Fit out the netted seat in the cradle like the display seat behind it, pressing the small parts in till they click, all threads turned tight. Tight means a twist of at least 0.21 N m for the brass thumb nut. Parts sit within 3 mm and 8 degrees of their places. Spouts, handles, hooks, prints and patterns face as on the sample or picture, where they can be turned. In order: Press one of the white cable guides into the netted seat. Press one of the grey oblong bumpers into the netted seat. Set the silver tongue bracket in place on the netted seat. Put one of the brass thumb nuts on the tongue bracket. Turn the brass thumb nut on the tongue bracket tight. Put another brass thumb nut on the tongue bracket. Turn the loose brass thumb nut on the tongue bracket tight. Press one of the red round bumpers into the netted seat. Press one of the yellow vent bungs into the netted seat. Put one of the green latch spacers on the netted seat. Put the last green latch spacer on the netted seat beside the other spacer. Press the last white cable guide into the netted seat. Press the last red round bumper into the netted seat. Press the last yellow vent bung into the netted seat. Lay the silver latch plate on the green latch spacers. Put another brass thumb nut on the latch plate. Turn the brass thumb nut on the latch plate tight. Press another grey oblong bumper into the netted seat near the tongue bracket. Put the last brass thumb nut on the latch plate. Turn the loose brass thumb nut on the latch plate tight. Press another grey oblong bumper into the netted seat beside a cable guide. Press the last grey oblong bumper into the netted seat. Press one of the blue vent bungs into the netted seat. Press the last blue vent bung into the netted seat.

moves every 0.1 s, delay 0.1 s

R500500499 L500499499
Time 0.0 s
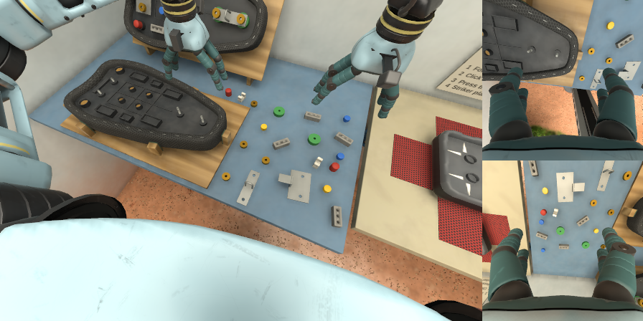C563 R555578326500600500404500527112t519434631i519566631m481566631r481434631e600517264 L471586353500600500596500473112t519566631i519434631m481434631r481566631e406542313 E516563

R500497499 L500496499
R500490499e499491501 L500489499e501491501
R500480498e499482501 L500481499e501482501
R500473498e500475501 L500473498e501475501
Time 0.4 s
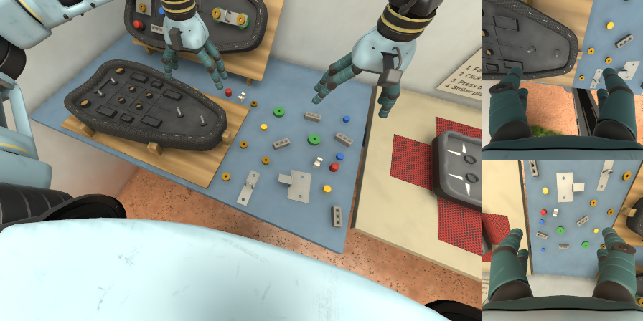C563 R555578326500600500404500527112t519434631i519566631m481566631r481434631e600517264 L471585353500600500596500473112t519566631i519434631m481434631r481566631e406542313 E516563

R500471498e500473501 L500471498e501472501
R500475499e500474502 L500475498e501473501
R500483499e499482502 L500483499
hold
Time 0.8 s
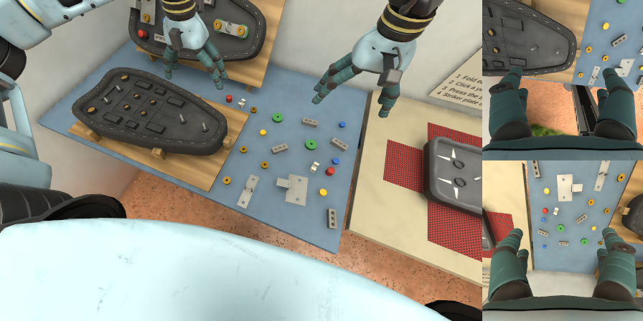C563 R555578326500600500404500527112t519434631i519566631m481566631r481434631e600517264 L471586353500600500596500473112t519566631i519434631m481434631r481566631e406542313 E516563

hold
hold
hold
hold
B502506505
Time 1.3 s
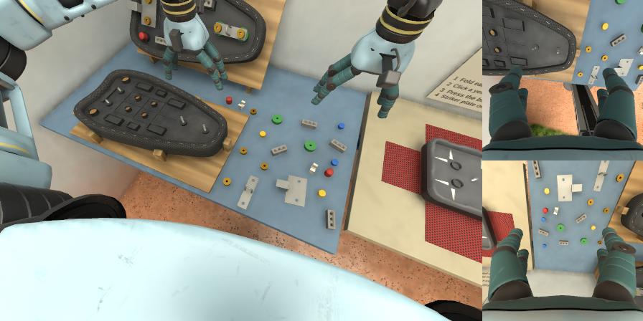C563 R555578326500600500404500527112t519434631i519566631m481566631r481434631e600517264 L471586353500600500596500473112t519566631i519434631m481434631r481566631e406542313 E516563

B505518515
B507529525
B508532528
B507525522
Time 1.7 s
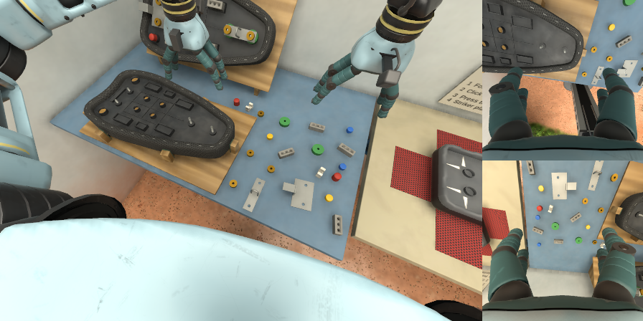C562 R554578326499600500404499527112t519434631i519566631m481566631r481434631e597517265 L470585354499600500596501473112t519566631i519434631m481434631r481566631e404542314 E516563

hold
hold
hold
hold
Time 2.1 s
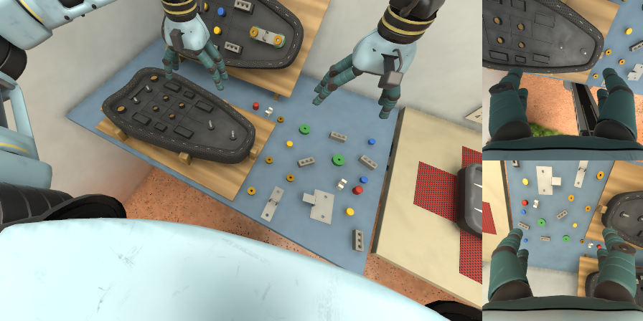C563 R556578325501600499404501527112t519434631i519566631m481566631r481434631e604517261 L472586352501600499596499473112t519566631i519434631m481434631r481566631e410542311 E516563

hold
hold
hold
hold
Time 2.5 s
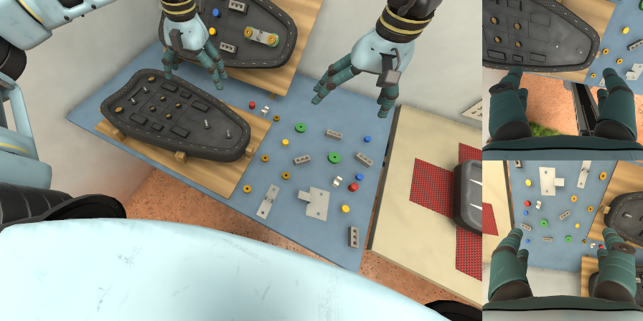C563 R555578326500600500404500527112t519434631i519566631m481566631r481434631e601517264 L471586353500600500596500473112t519566631i519434631m481434631r481566631e407542312 E516563

hold
hold
hold
hold
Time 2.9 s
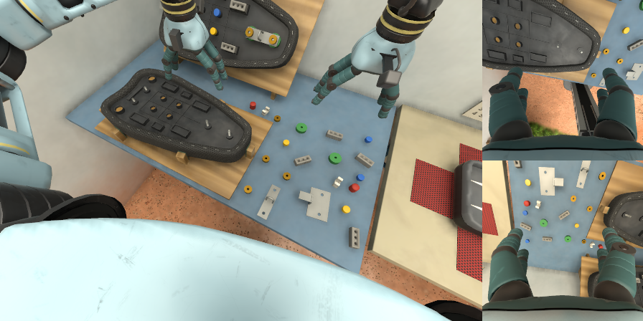C563 R555578326500600500404500527112t519434631i519566631m481566631r481434631e600517264 L470586353500600500596500473112t519566631i519434631m481434631r481566631e406542313 E516563

Rt500501500i500499500m500499500r500501500 L498500499
R503499497500499500500t500512500i500488500m500488500r500512500 L495502494500499500500
R508499495501498500500 L489505488500498500500
R516502492502496500500t500511500i500489500m500489500r500511500 L478512478500495500500
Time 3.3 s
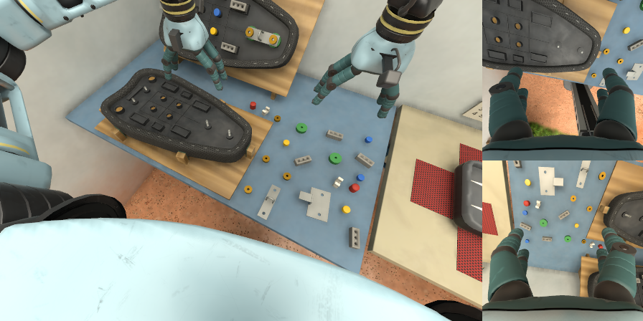C563 R555578325500600500404500527103t519441632i519560632m481560632r481440632e601517263 L470586352500600500596500473112t519566631i519434631m481434631r481566631e405543312 E516563

R522506490503494499500t500511499i500490499m500490499r500510499 L465518469500493500500
R529511487503491499500t500511500i500489500m500489500r500511500 L454524460500490500500
R536515485504489499500t500511500i500489500m500489500r500511500 L448527454500489500500
R542519483505487499500t500512500i500489500m500489500r500511500 L445529451500488500500
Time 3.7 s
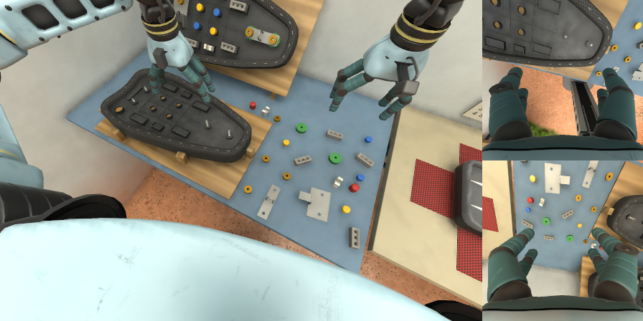C563 R562581323500600503402500520076t519455631i519547631m481547631r481453631e608520257 L458592343500600500598500481112t519566631i519434631m481434631r481566631e391547300 E516563

R547522481505486499500t500512500i500489500m500489500r500511500 L444531450499488501500
R549523480505485499500t500505500i500489500m500489500r500511500 L445535450499488501500
R551524480505485499500t500505500i500495500m500495500r500505500 L448540451499488501500
R550524480506485500500i500495500m500495500r500505500 L454547453499488500500
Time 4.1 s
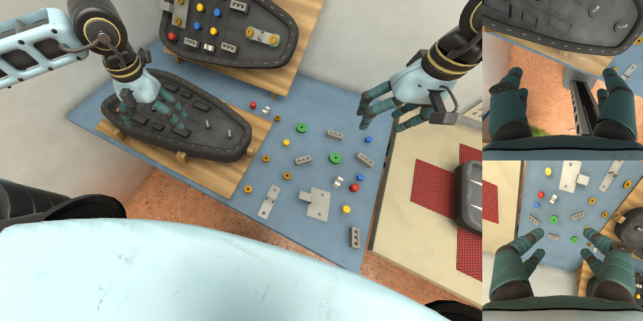C563 R576587318500600508400500506054t519466631i519536631m481536631r481464631e615526248 L442601329500600501600500493112t519566631i519434631m481434631r481566631e380550284 E516563

R550524480506485500500t500505499i500493499m500493499r500507499 L461554457499488500500
R550524480506484500500t500514497i500479495m500479495r500521495 L469562461499488501500
R550524481506484500500t500499500i500499500m500499500r500501500 L477568466500488501500
R551524481505485500500t500496501 L483571469500488501500
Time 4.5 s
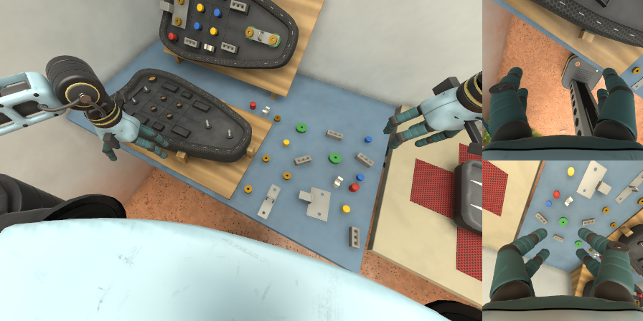C563 R594595312497599516401499486031t519476630i519523630m481523630r481477630e624539230 L428622315500600500600500508112t519566631i519434631m481434631r481566631e374550261 E516563

R551524481505485500500 L487573469500489500500
R551524480505485500500 L490573468500491500500
R550524480505485501500e500518476 L491573466e502510516
R550524479505485501500e498520470 L494572464e504513527
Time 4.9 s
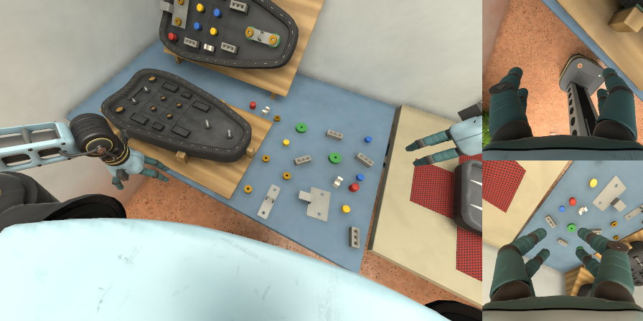C563 R608602307493598520404499471045t519469631i519530631m481530631r481470631e625546220 L424643306500600500598500520112t519566631i519434631m481434631r481566631e374550262 E516563

R550524480506485502500 L495572463e507516538
R550524480506485502500 L497572462
R550523481506485502500 L499571462
R546522482505486501500 L499571462e519542537
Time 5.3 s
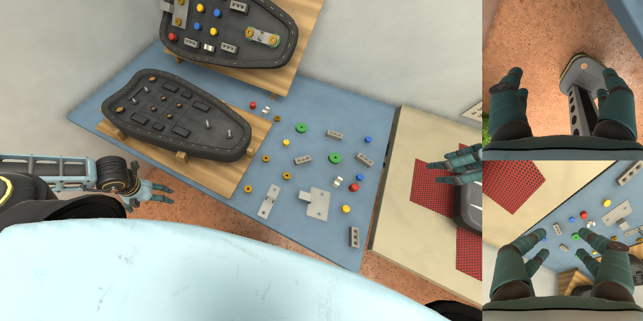C563 R627612300486596525412499453045t519469631i519530631m481530631r481470631e624552211 L422670294499600500598501522112t519566631i519434631m481434631r481566631e378558277 E516563

R540519484504487501500 L500569462
R530514488503491501500 L501559467
R520509491502494500500 L502548474e513542499
R513506494501496500500 L502539480e505536481
